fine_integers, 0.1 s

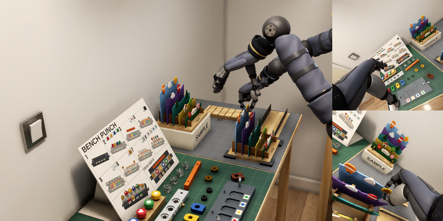R 504 8 155, 3 0 -100, 100 -4 3, 3, tips 15 34 124, 17 58 126, 7 45 62, -10 43 56, -22 41 51. L 404 459 431, 0 0 -100, -100 0 0, 96, tips 15 12 123, 21 -106 124, 4 -106 125, -13 -107 122, -28 -104 102. Base. Camera 50 1599 929, 42 -80 -43, -89 -45 -4
50368,825,15515,22468,21597,320,262,1481,3383,12392,1677,5797,12570,664,4493,6249,-988,4252,5589,-2192,4119,5132,40410,45903,43133,22206,-22209,0,9600,1502,1200,12308,2111,-10567,12423,396,-10620,12530,-1256,-10690,12154,-2815,-10438,10222,0,0,0

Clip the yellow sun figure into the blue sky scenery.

50399,857,17040,22464,21599,353,948,1480,3029,12398,1584,6448,12495,664,4343,6549,-988,4052,5838,-2192,4069,5432,40392,45898,43152,22211,-22214,2,9600,1502,1196,12309,2111,-10564,12424,396,-10618,12530,-1257,-10691,12154,-2815,-10437,10222,2,-1,-2
